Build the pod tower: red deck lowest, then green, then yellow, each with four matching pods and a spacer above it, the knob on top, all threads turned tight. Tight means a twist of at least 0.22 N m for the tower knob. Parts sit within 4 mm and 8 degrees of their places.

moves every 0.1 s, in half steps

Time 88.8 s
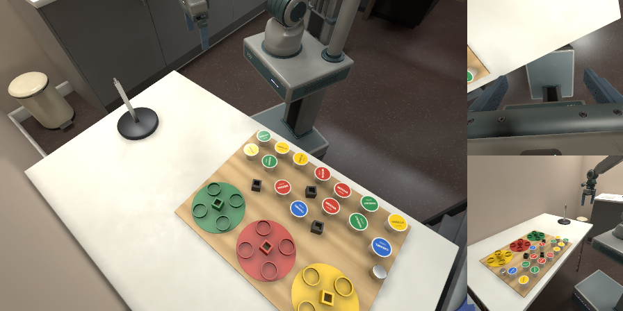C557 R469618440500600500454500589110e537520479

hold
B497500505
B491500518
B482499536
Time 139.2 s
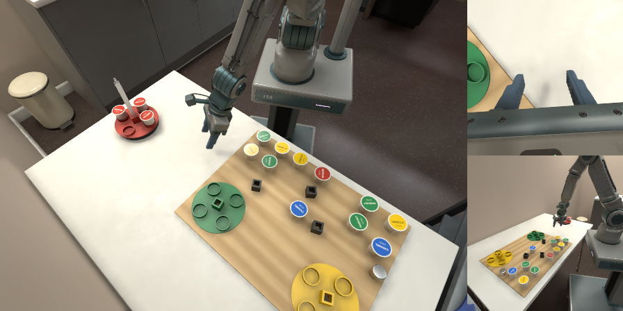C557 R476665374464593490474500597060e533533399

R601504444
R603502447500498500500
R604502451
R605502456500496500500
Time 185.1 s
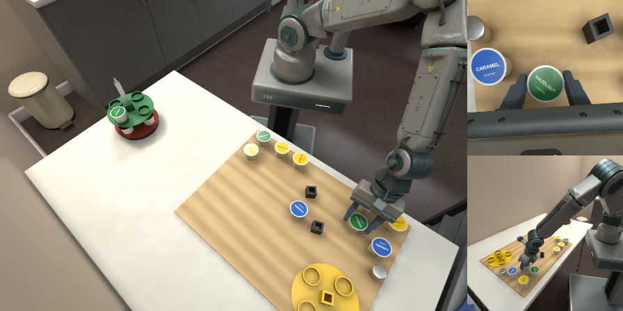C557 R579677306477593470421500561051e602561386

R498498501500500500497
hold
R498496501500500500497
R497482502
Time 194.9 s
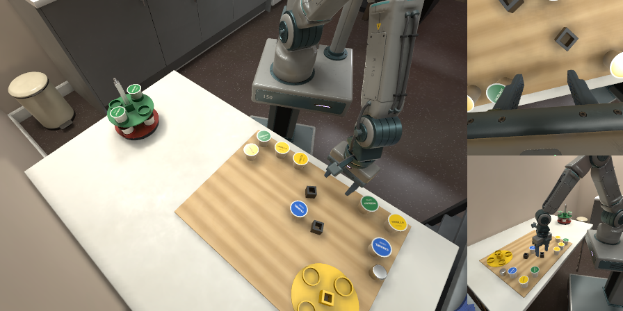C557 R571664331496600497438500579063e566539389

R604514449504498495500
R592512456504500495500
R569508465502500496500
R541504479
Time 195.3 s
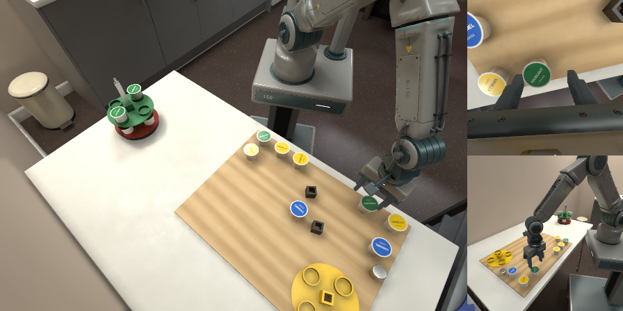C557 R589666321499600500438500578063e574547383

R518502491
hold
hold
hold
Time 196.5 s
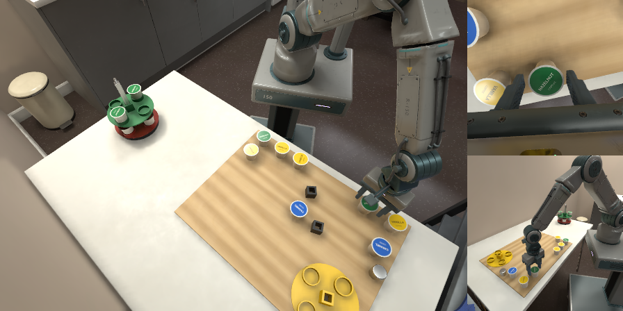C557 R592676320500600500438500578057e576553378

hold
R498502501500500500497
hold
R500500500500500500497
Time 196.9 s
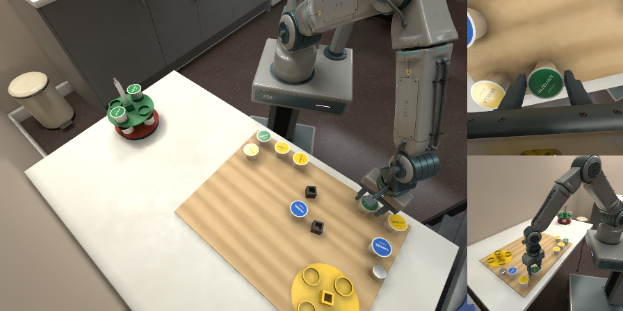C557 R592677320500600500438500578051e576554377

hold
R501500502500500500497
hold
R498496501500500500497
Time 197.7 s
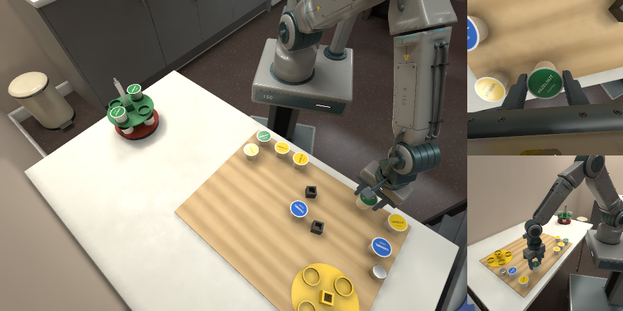C557 R588670322500600500438500579049e574549381

R407446533500510500500
R397460536500510500500
R393474538500510500500
R391480538500510500500
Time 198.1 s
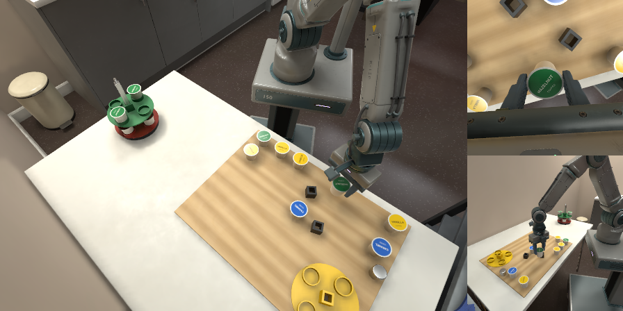C557 R566661330501600500444501583049e563539389

R389482539500510500500
R389484539500512500500
R389484539501512502500
R392484539501510502500
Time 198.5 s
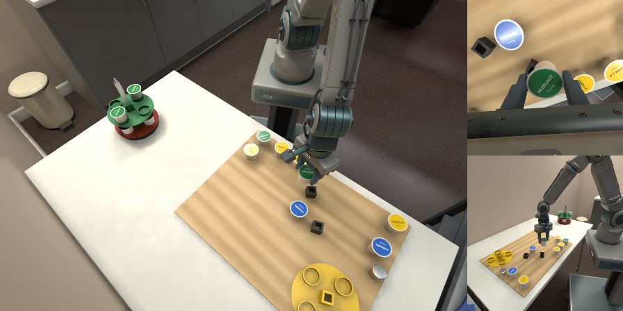C557 R543658338500600500451500587049e553534395

R391484538501510502500
R389486539500512500500
R389486539500512500500
R390486541500510500500
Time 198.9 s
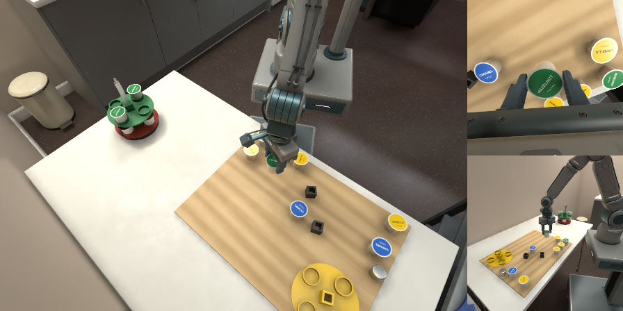C557 R521655346501600500458501591049e544531400

R391484538501510502500
R391484538501510502500
R391484538500510500500
R389486539500510500500
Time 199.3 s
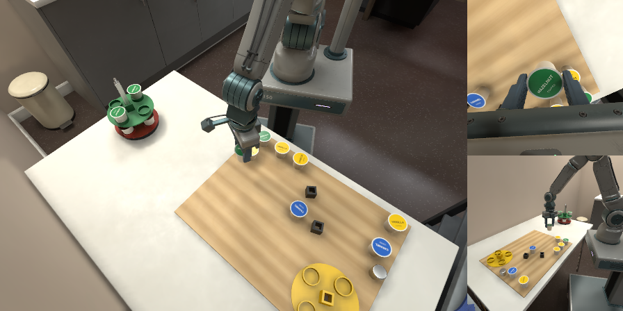C557 R499651354501600500464501593049e536530404

R391486538500512500500
R391486538501512502500
R392484539501510502500
R389484539500510500500
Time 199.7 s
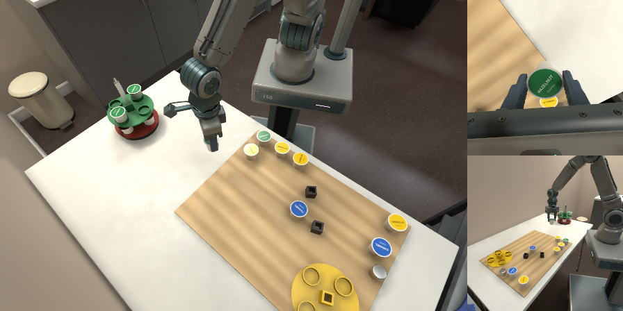C557 R480649361500600500471500596049e527532405

R389484539500510500500
R391486538500510500500
R391486538500510500500
R389486539500512500500
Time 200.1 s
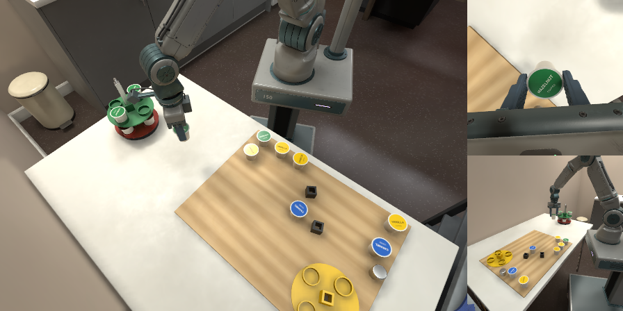C557 R455645370501600500479501598049e517535405

R389486539501512502500
R391484538501510502500
R392486539500510500500
R390486541500510500500
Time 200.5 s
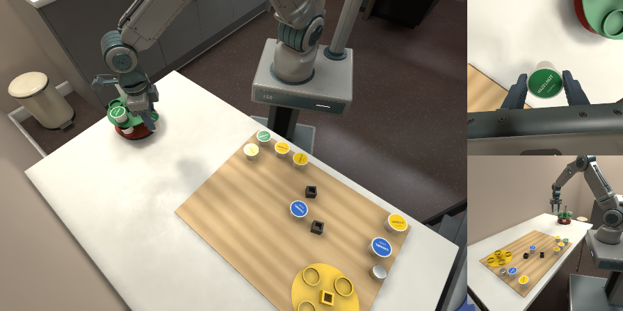C557 R432642378501600500486500599049e505541405

R390488541498510501500
R392488539500508503500
R391490542501508502500
R391490542500506500500
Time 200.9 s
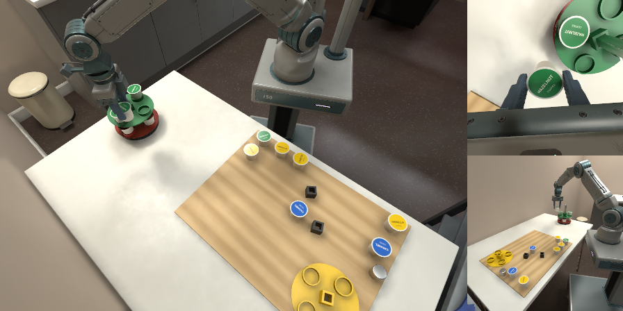C557 R410640386500600500492500600049e492550407

R393494544500504500500
R393498548
R404508558498502501500
R419520572
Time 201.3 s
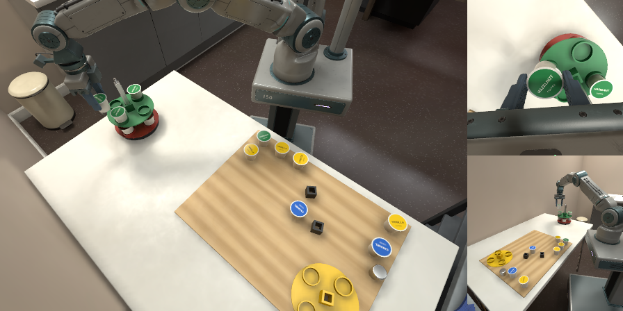C557 R392640395501600500493500600049e476566412

R457536585
R491548587501500502500
R514544572
R519532551
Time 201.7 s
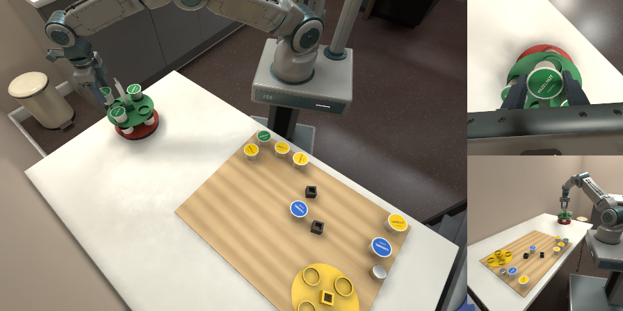C557 R388649413500600500494500600049e472568419

R514516525
hold
hold
hold
R502514499
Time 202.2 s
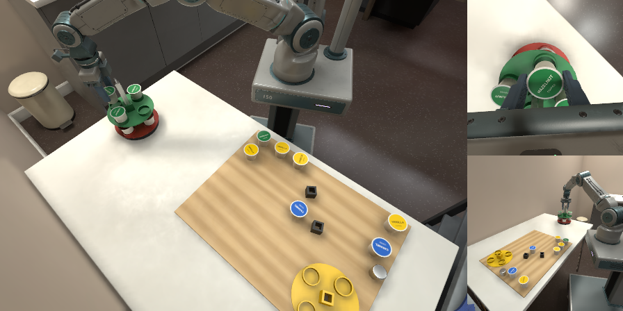C557 R389650415500600500494500600049e473566420

R502530499
R502538499499500498500
R499530498
R500518500
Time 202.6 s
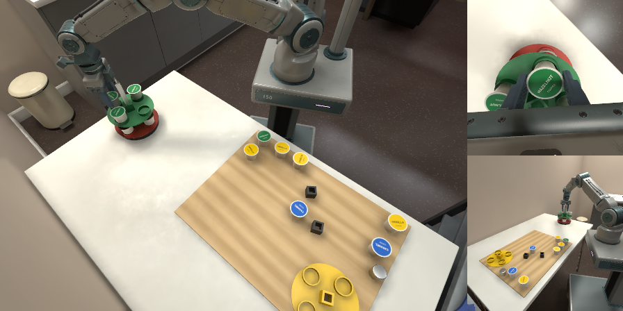C557 R389657415501600500494500600049e471568419

R500506500
hold
hold
R500500500500500500511
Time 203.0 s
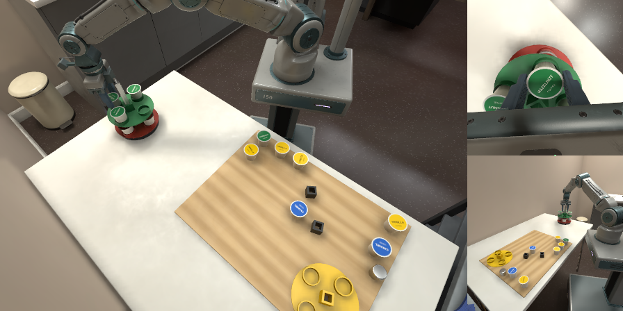C557 R389657415501600500494500600049e471569419

hold
hold
hold
R500496500
R500480500
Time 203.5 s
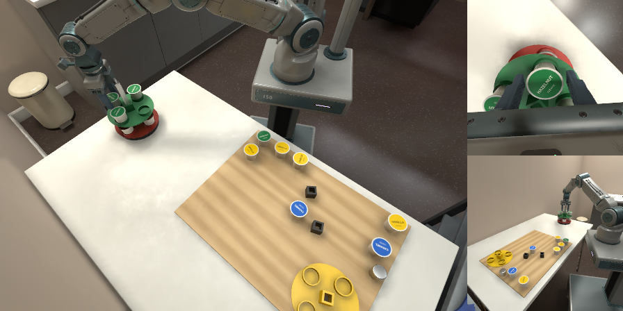C557 R389657415501600500494500600060e471569419

R502460496
R508444471
R516442442
R525458413
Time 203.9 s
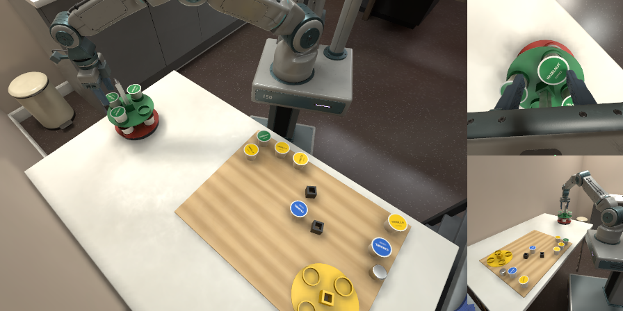C557 R390649411500600499494501600060e474565418

R536478402500502500500
R554496406500506503500
R575502420501510504500
R593508444500514507500
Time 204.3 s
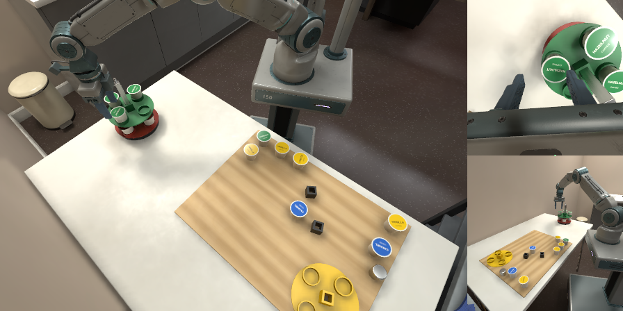C557 R401645391499600500498500600060e483559408

R601512461500518507500
R609516478500520510500
R610518487500522510500
R611520494502522509500
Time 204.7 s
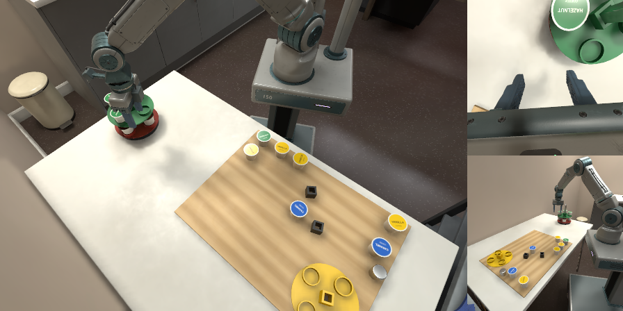C557 R419648385493600500509500600060e500545404

R610522499502522509500
R612522498502522509500
R613520500502522509500
R611520501503522508500
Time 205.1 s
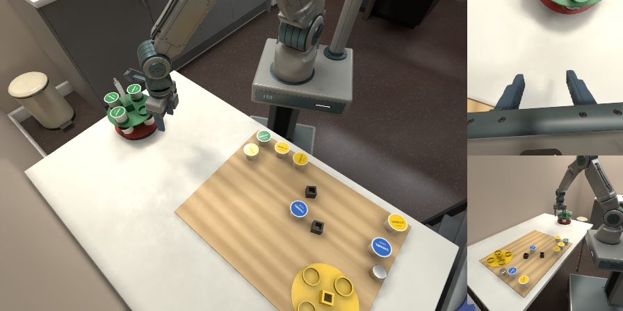C557 R442652385486599503525501597060e516537403

R610520499504522509500
R610520499504522509500
R613520500504520509500
R611520501506522508500
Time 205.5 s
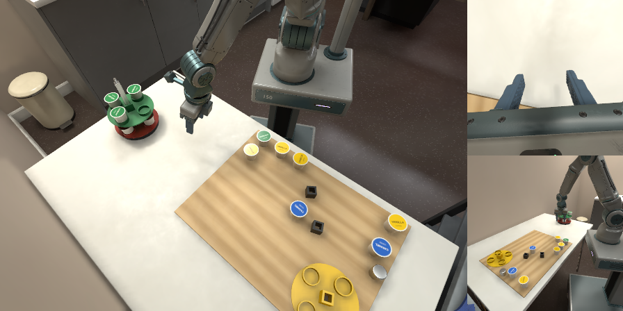C557 R467657385480598508541501591060e532533400

R611520501506522508500
R610520499506522508500
R613520500506522508500
R613520500506522508500
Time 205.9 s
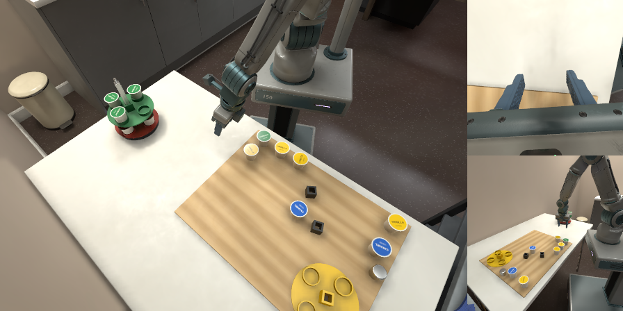C557 R490661385476596516555500584060e551533396

R613520500506522508500
R610520499505520506500
R606520500505520506500
R587516502506516505500
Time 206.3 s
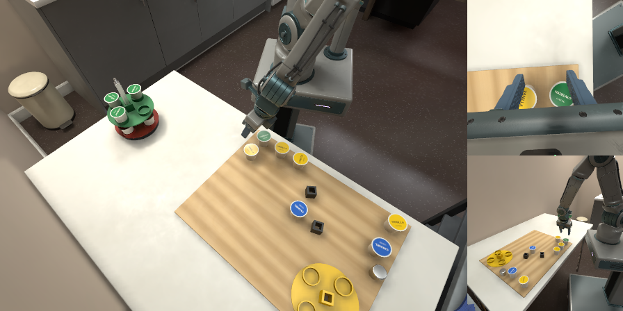C557 R509665385474594522565500576060e571537394

R561512501505512504500
R530506500
hold
hold
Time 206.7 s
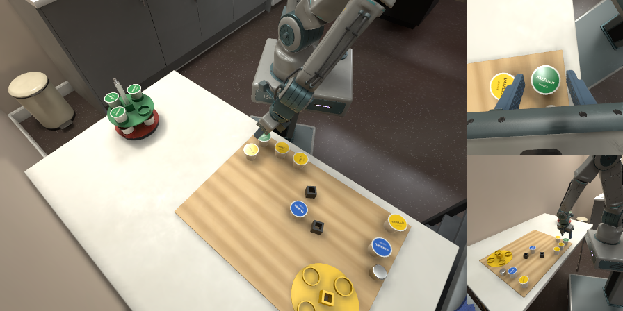C557 R520667385474593527571500571060e578539394

hold
R500512500
R500524500
R500534500
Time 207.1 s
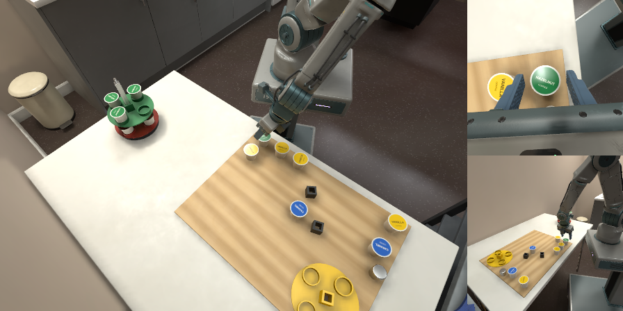C557 R520668385474593527571499571060e577541392

R499536498500500500497
R500534500
R500528500500500500497
R500516500
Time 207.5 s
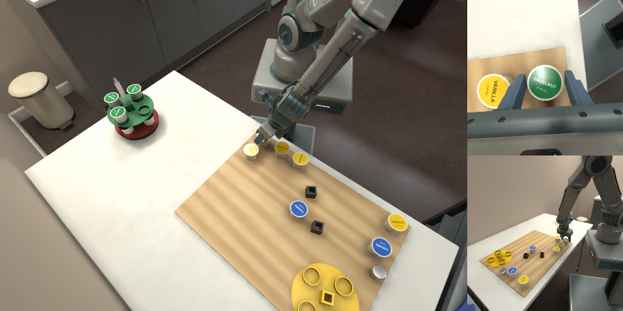C557 R520676385474593527571499571055e576545386

R500506500499500498497
hold
R500500500500500500497
hold
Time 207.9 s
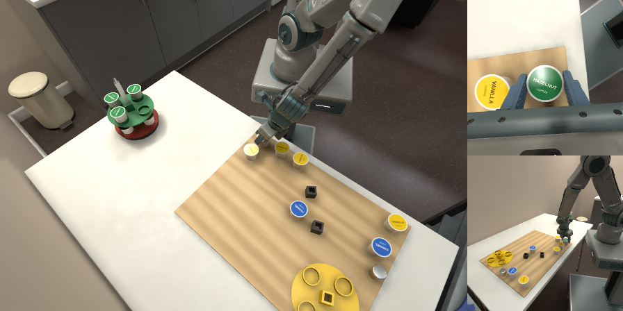C557 R520676385474593527571499571049e575545385

R500500500500500500497
R500498500
R498482501
R497462500
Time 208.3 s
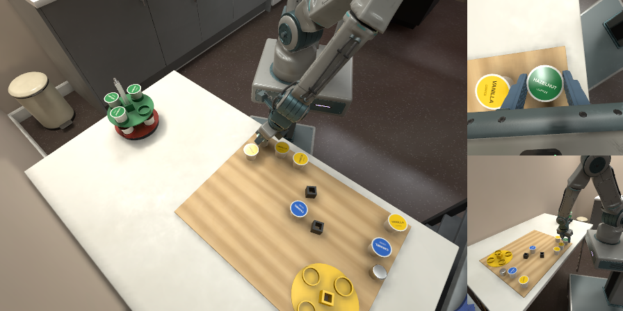C557 R520676385474593527571499571049e576545386

R483436498500496500500
R462424493500490500500
R432436489500482500500
R406460488500476500500
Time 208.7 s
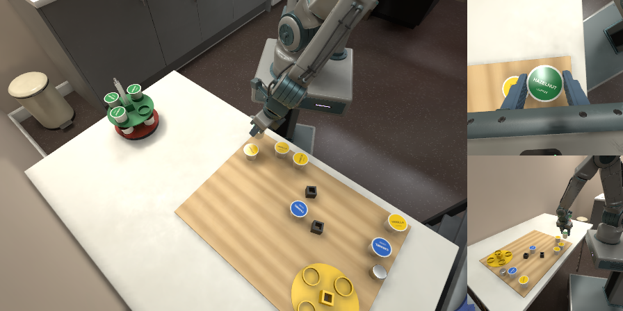C557 R513662384473593524566499575049e573537396

R391478492501470502500
R388484502501468502500
R391486512500466500500
R390486518498466501500
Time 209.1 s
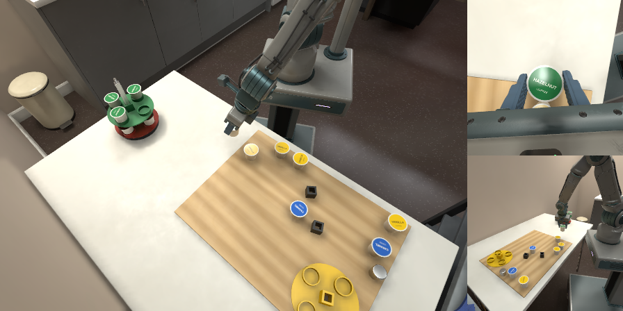C557 R491659384468593518548499588049e559534395

R391486525498464501500
R393486528501464502500
R396486531500466500500
R397486533500466500500
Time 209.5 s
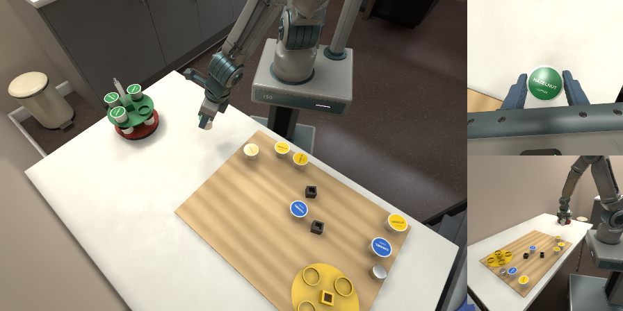C557 R469656389465593510525499597049e541532400

R398484537498464501500
R398486537498464501500
R398486537500468500500
R399488536500470500500
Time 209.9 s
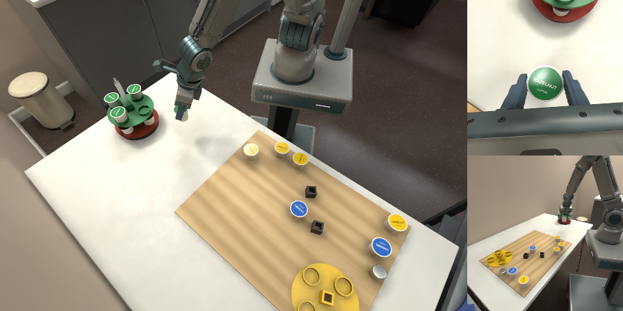C557 R449653396463593500500500600049e523530412

R399488536501472502500
R397488536500474503500
R397492533500478500500
R401494532500484500500
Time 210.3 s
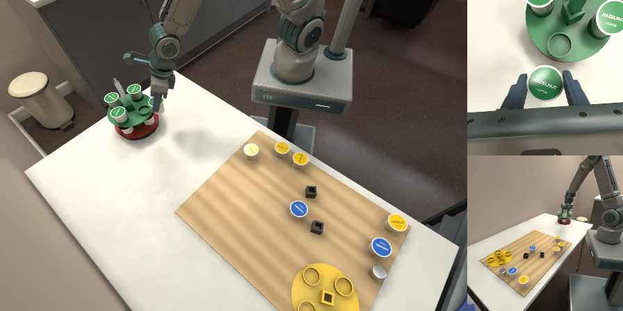C557 R428651403463593494482499598049e508533423

R419496526500490500500
R442496516
R469498509498498501500
hold
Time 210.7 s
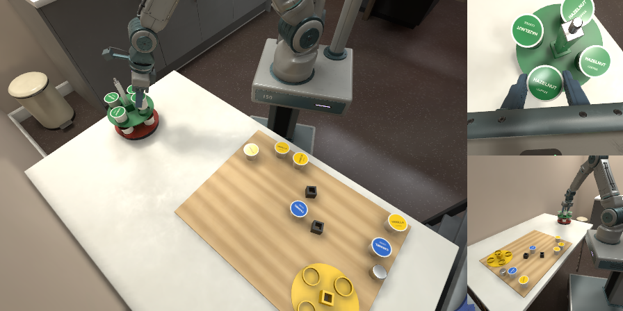C557 R416650407463593492477499597049e499536428

hold
hold
hold
hold
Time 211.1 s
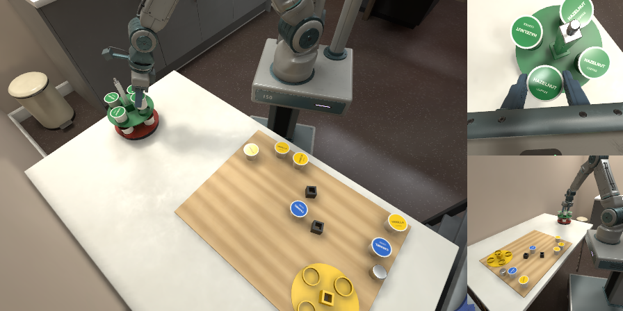C557 R415650407463593491477500597049e499536428

R502514499
R502530499
R500536500
R500532500
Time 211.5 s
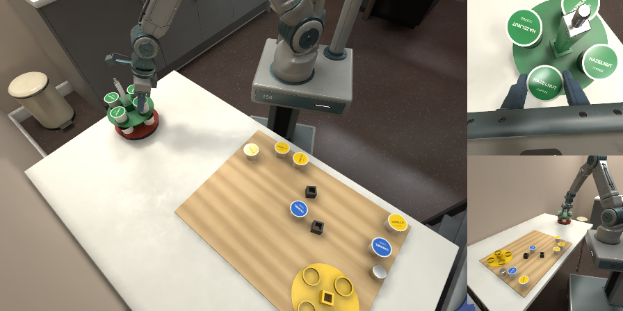C557 R415655407463593492477500597049e497538427

R500518500
hold
hold
hold
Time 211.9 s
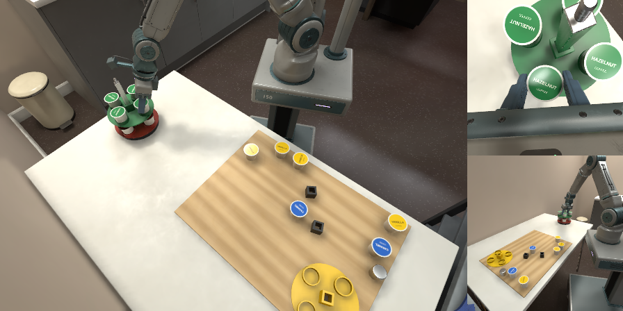C557 R415657407463593491477500597049e495539427

R500500500500500500511
hold
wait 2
R500496500
R500480500
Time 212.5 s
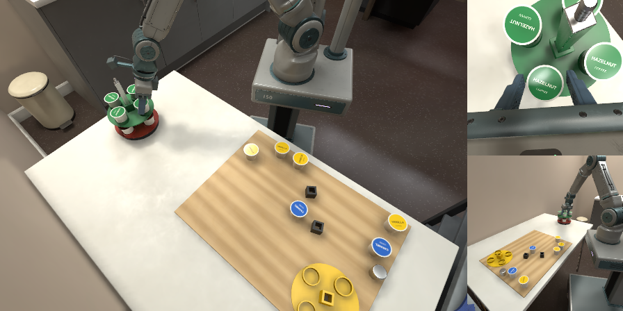C557 R415657407463593491477500597060e496539427

R504460499
R528448494
R556450485
R584472472
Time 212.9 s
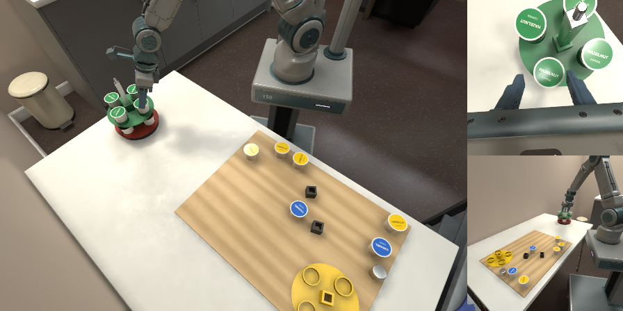C557 R421648406463592491477500597060e504534427

R598496463500504503500
R603514454500506503500
R603516450499506506497
R597514452499506506500
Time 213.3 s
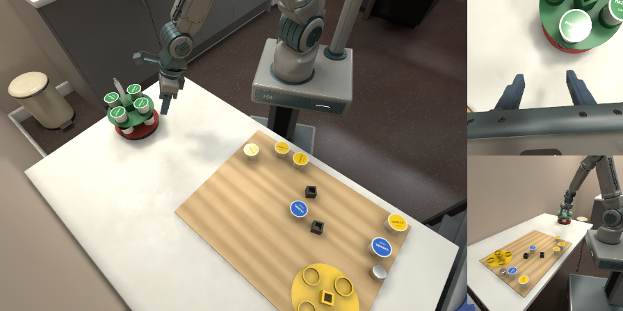C557 R438648398461592492480500598060e518529420

R592512453499506506500e569492455
R589512452499506506500e568496454
R588514451499506506500e574502449
R587514449499506506500e582508443
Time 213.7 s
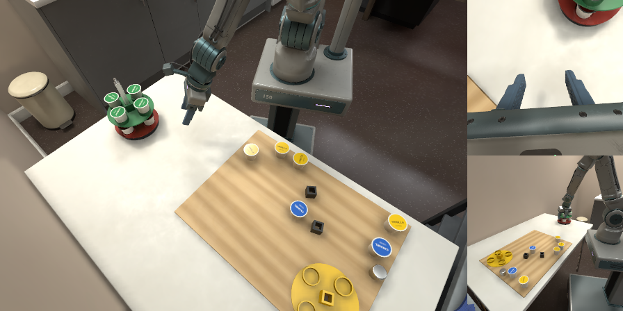C557 R457651389457590493484500599057e533528410

R589514448499506506500e589512445
R591514448499506506497e596516447
R596516447499508506500e605522450
R599516445499508506500e610526459
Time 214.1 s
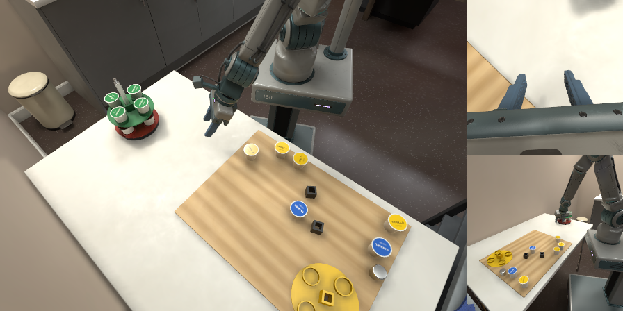C557 R475654379453588495488500599054e552531400

R601514444499506508500e610528469
R599514445499506508500e604530479
R600514447499508506500e598530486
R599516445499508506497e591532494
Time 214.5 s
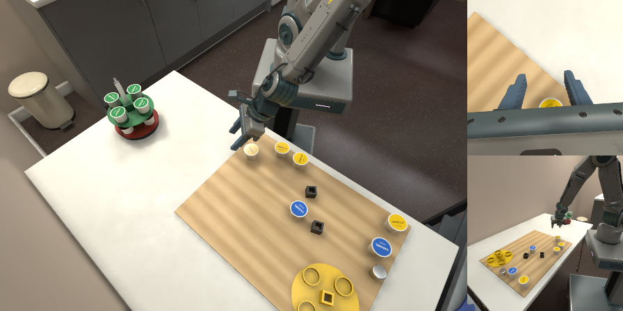C557 R494657368448585497494500600054e573537395

R599516445499506506500
R600516447500506507500
R600514447499508506500
R600516447499508506500
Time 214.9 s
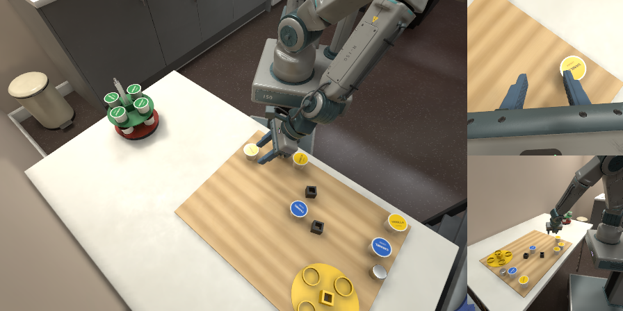C557 R517660355444583500500500600051e590544395

R597516446499506506500
R597516446500506507497
R597514446500506507500
R597514446501506504500
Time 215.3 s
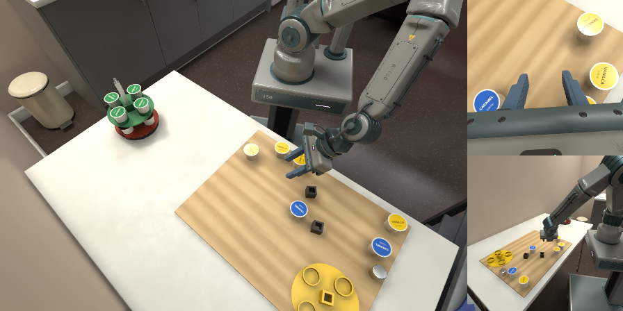C557 R537663344440580503505500600048e603553395

R596514447501506504500
R587514452499506506500
R569510462499506506500
R545506476500504503497
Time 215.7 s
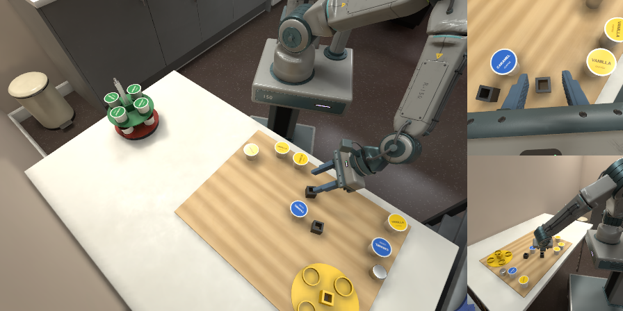C557 R554666334437577506509500600048e611562394

R519502488
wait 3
R500500500
hold
hold
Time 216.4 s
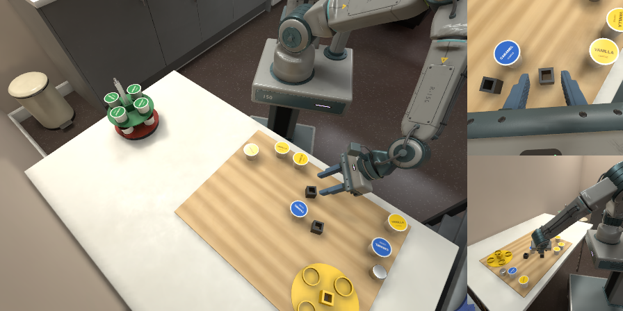C557 R557666333437577506510500600045e612563393

hold
R491516502
R484532502
R480548503
R484552502
